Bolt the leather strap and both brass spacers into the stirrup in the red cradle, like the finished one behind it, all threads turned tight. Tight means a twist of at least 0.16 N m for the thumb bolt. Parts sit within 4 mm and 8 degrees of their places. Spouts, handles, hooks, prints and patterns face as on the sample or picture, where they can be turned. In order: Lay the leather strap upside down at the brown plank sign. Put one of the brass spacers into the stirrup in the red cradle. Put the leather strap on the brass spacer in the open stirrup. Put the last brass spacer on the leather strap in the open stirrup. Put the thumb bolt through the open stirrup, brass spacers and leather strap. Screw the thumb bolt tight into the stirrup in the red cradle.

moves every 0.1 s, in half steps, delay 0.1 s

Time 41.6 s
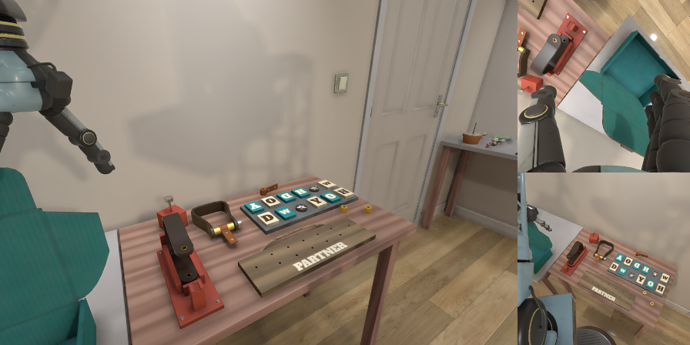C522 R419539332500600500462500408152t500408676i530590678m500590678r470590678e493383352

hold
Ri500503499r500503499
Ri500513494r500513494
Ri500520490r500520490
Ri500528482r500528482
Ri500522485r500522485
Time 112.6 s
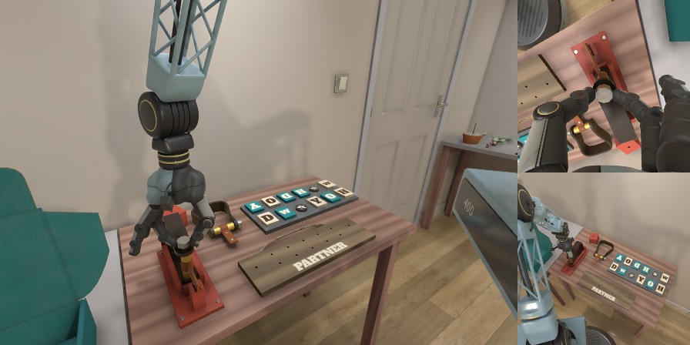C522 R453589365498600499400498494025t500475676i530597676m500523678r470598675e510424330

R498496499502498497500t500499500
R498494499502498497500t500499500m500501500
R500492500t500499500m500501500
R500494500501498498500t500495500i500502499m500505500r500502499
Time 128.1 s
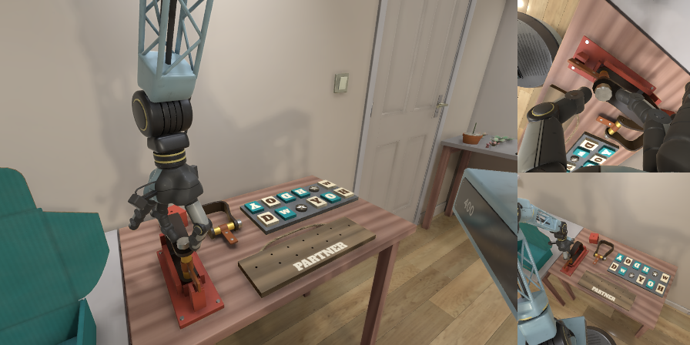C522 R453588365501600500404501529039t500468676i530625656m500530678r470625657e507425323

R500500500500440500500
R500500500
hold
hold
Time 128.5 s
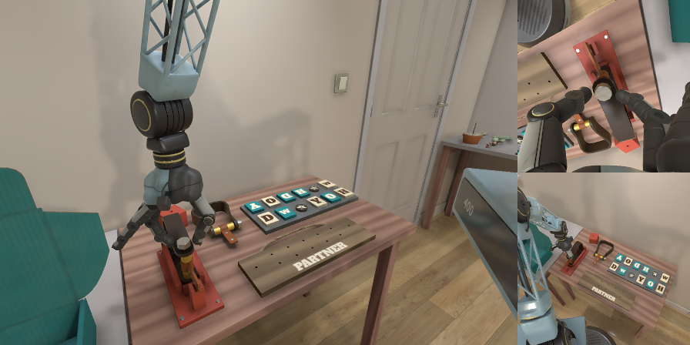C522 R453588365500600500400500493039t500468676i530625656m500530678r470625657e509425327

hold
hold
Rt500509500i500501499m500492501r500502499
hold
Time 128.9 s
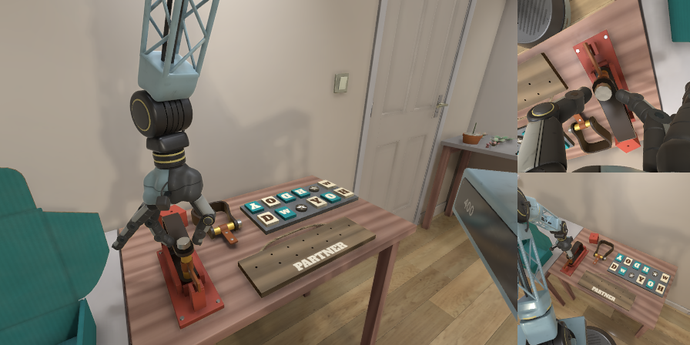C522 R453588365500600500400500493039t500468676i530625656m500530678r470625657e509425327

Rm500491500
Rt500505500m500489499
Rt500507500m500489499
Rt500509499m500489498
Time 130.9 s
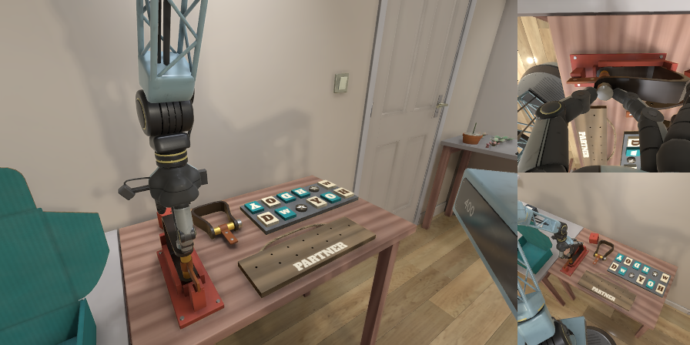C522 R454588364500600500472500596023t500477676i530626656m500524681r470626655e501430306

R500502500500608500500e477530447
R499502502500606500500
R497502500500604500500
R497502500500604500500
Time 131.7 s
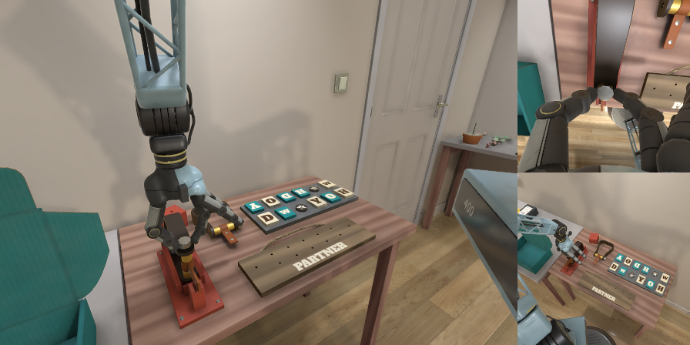C522 R454588364500600500592500540023t500478676i530626656m500524681r470626655e493442287

R498502499500596500500
R498502499499594502500e484536464
R499502502499594502500
R498502499500594500500
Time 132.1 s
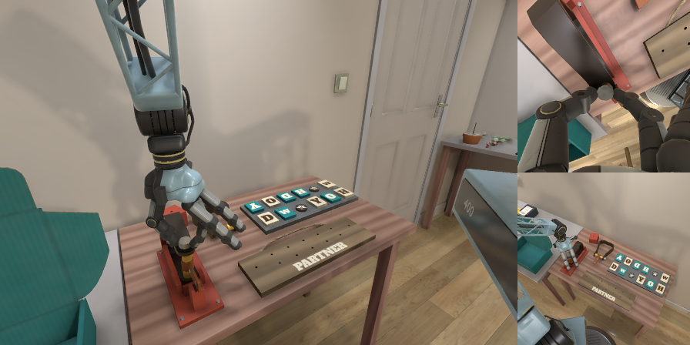C522 R453588364500600500597500474023t500478676i530626656m500524681r470626655e490449279

R500502500500594500500e488536469
R500502500500590500500
R499502502500562500500
hold
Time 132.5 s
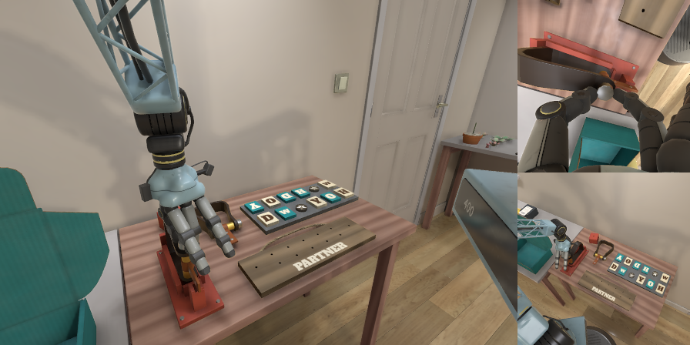C522 R453588364501600500563500422023t500478676i530626656m500524681r470626655e488455274

hold
hold
Rt500499500m500488497
Rm500495499
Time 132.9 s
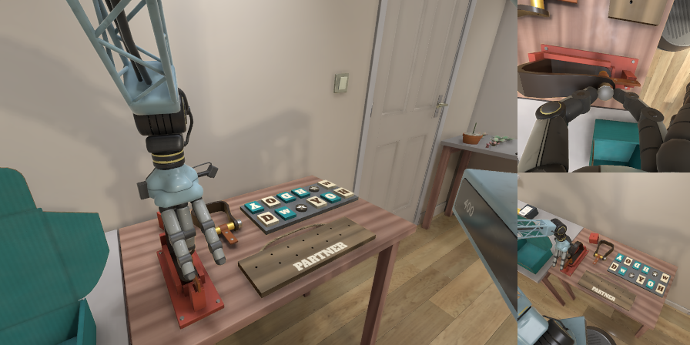C522 R453588364501600500559499419023t500478676i530626656m500524681r470626655e488456274

R501502498502496501500m500501500
R503502500502492501500
R503502500500484500500t500502499m500503500
R502502501500480500500t500501499m500502500
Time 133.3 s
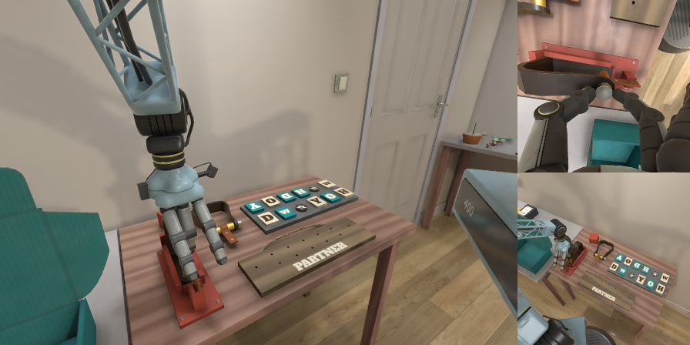C522 R453588364500600500563500422027t500475676i530626656m500525681r470626655e489455274

R500500500500476500500t500499500m500503500e501494506
R501500498500472500500t500495500m500506499
R501500498500448500500t500491499i500499501m500506498r500499501
R500500500500424500500t500489499m500504498e510474524
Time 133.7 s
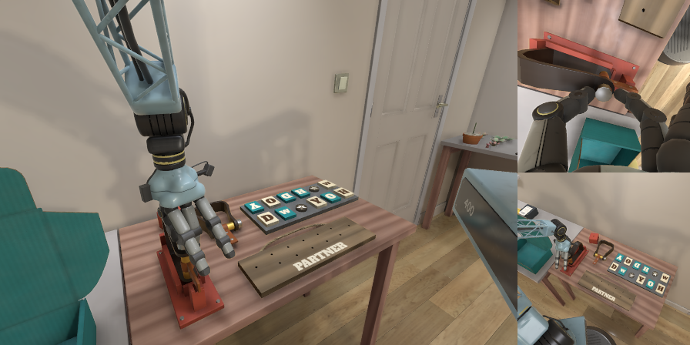C522 R453589364500600500579500439036t500471676i530626656m500530680r470626655e489452276

R502498501500408500500t500493499m500501498
R502498501500406500500t500499500r500499501e511468533
R502498501500406500500t500502500m500499499
R502500501500404500500
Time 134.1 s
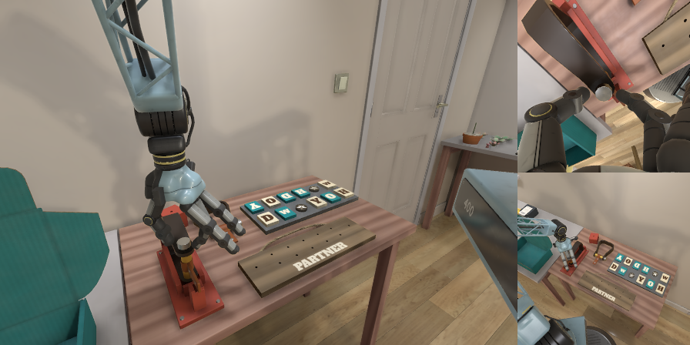C522 R454588364500600500600500499042t500466676i530625656m500531678r470625656e492446283

R501500498500402500500t500502500e515468540
R502500501500402500500
R502500501500402500500
R500498503500402500500e516470543
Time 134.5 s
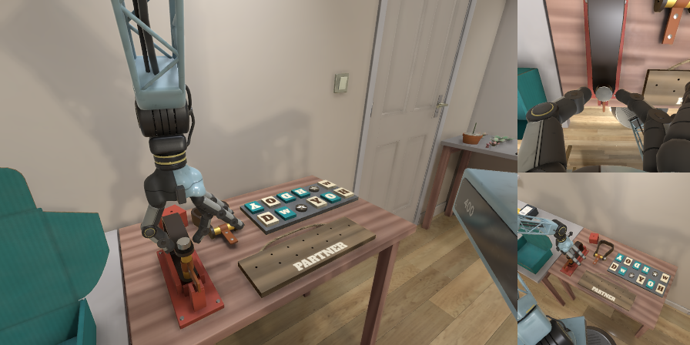C522 R454589364500600500578500563040t500468675i530625656m500530678r470625657e495439291

R500498503500400500500
R502500501500398500500
R502500501500398500500
R502500501500398500500e520476548
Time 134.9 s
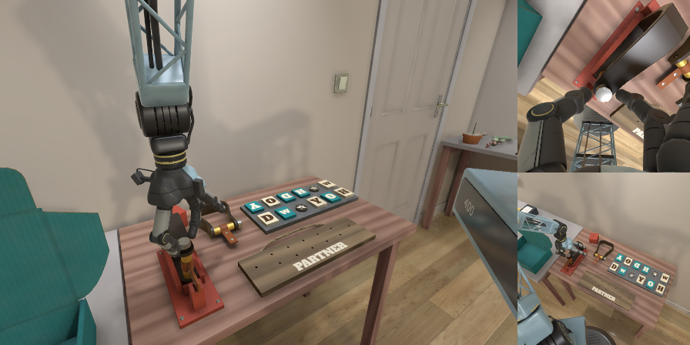C522 R454589364500600500518500598039t500468675i530625656m500530678r470625657e499433301

R499498502500396500500
R499500502500394500500
R499498504500392500500
R500500503500388500500e520482551
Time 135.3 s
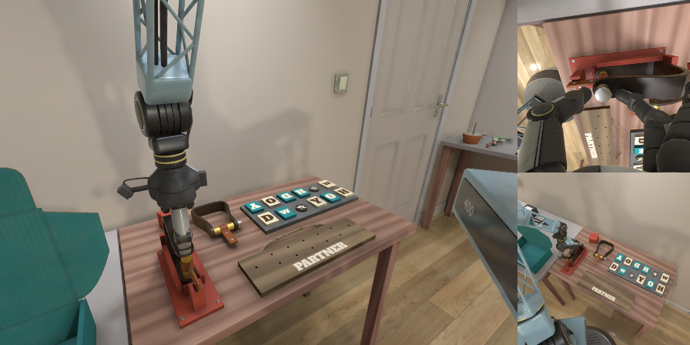C522 R454589365500600500447500585039t500468675i530625656m500530678r470625657e503429311

R500498500500388500500
R498500499500388500500
R499500502500388500500
R499500502500398500500
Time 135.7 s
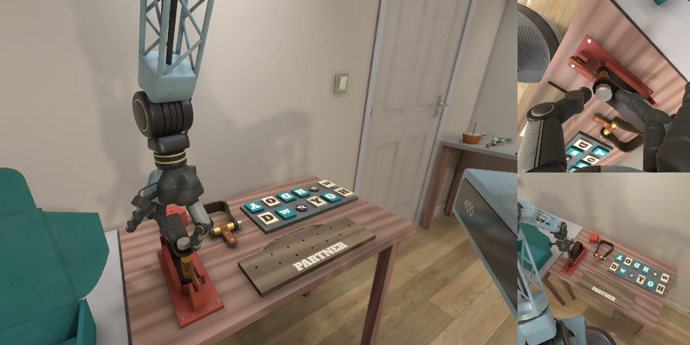C522 R454589365500600500402500521039t500468675i530625656m500530678r470625657e507426322

R499498502500436500500
hold
hold
hold
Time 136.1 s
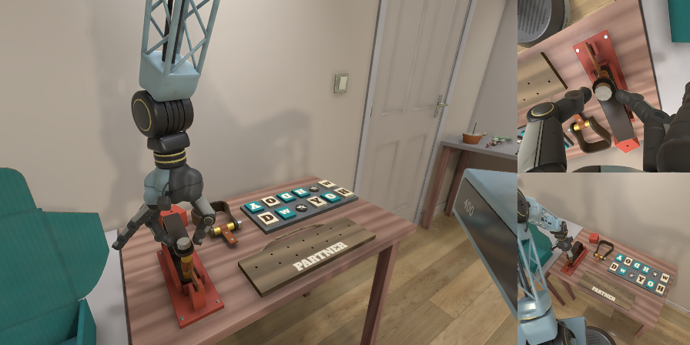C522 R453588365500600500400500493039t500468675i530625656m500530678r470625657e509425326

Rt500502500i500501499m500498500r500501499
R501500498500500500500t500510500m500492501
hold
Rm500492501r500501499
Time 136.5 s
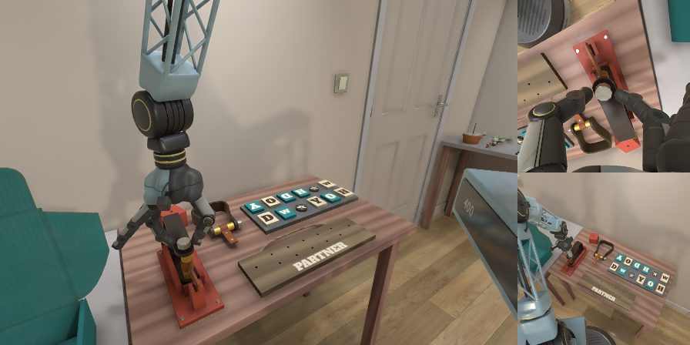C522 R453588365500600500400500493028t500474676i530626656m500525679r470626656e509425326

Rt500505500m500490499
Rt500506500m500490499
Rt500508500m500489499
Rt500511499m500489498
Rt500513498
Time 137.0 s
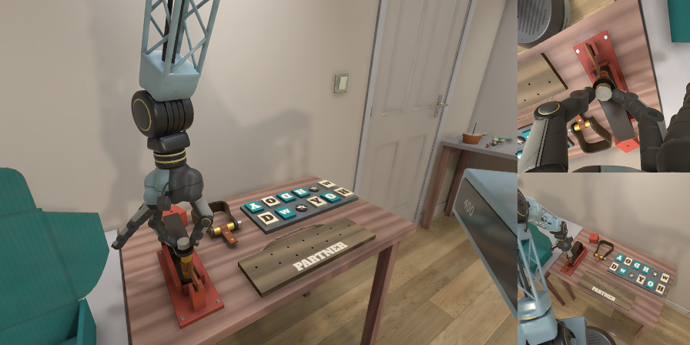C522 R453588365500600500400500493024t500475677i530626656m500523681r470626655e509425326

Rt500514495
Rt500514493
hold
hold
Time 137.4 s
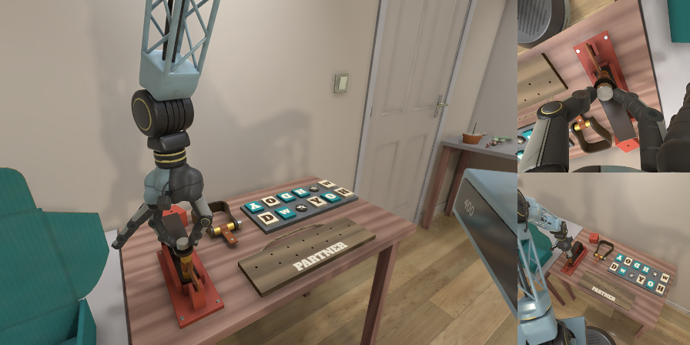C522 R453588365500600500400500493023t500478676i530626656m500525681r470626655e509425326

hold
R500502503498524499500
R500502503498550499500
R500502500500580497500e480512456
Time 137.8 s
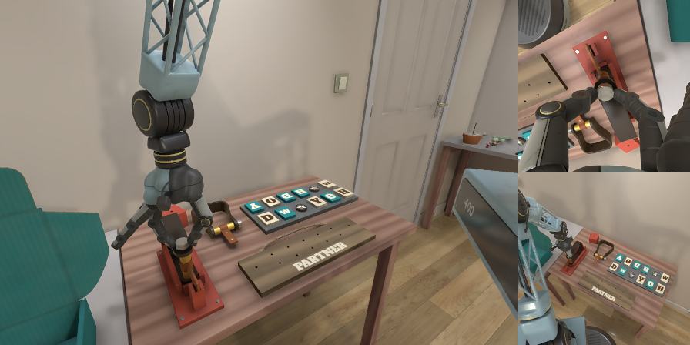C522 R453588365499600500400499503023t500478676i530626656m500525681r470626655e508425325

R502502501501600498500
R502502501501612498500
R502502501500614500500e473520441
R500502500498612499500
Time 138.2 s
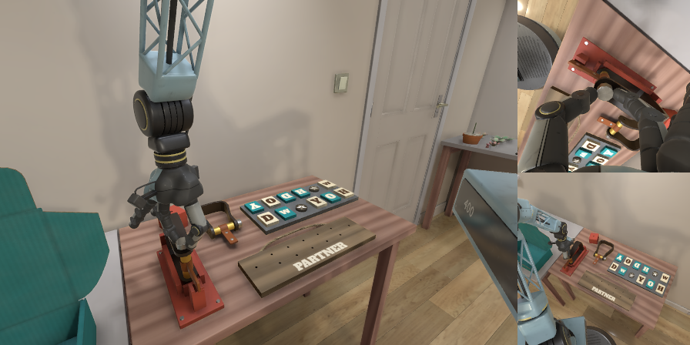C522 R454588365500600500425500566023t500478676i530626656m500524681r470626655e504428314

R500502500498610499500
R500502500498608499500
R500502500500608500500
R500502500501606498500e476532441
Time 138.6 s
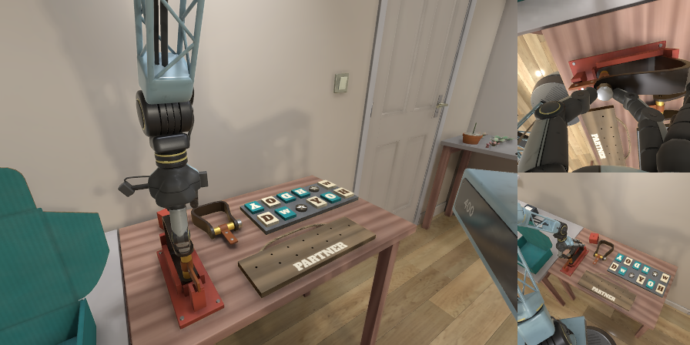C522 R454588364500600500491500600024t500477676i530626656m500524681r470626655e500432304

R500500500500606500500
R500502500498604499500
R500502500497604500500e478534452
R497502500500602500500
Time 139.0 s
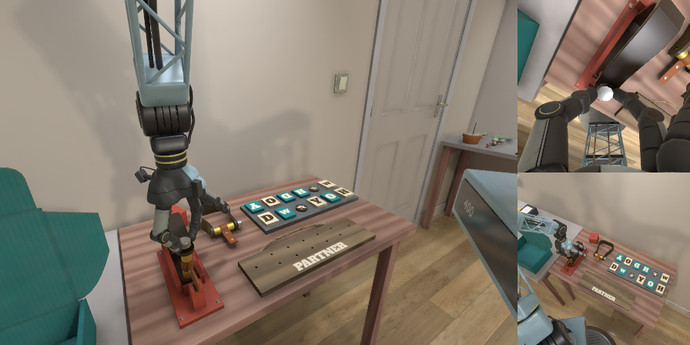C522 R454588364500600500560500580023t500478676i530626656m500524681r470626655e496438293

R498502499500600500500
R498502499500598500500
R500502500499596502500
R498502499499594502500e485534462
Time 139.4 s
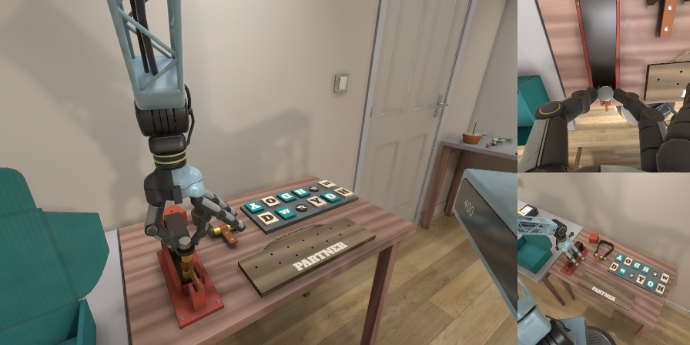C522 R454588364500600500597500523023t500478675i530626656m500525681r470626655e492444284

R498502499499594502500
R498502499500594500500
R498502499500594500500e487534466
R499502502500594500500
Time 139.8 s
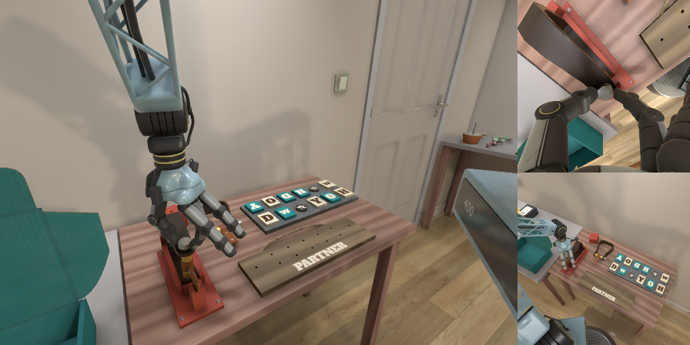C522 R453588364500600500591500458023t500478675i530626656m500525681r470626655e489452277

R497502500499590502500
R499502502499560502500e493522483
R500502500502526501500
hold
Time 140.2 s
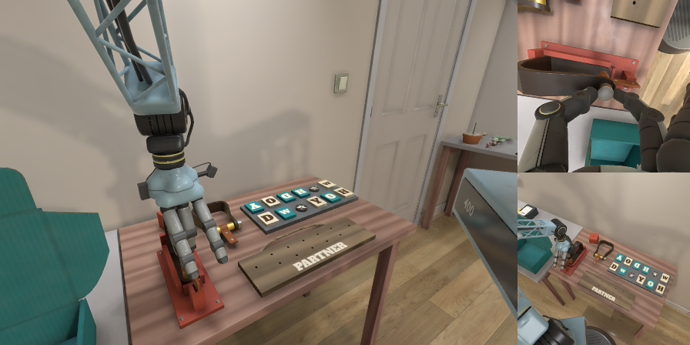C522 R453588364500600499559500419023t500478675i530626656m500525681r470626655e488457273

hold
hold
R502502501500498500500t500499500m500493498
R500502500500496500500t500499500m500499500
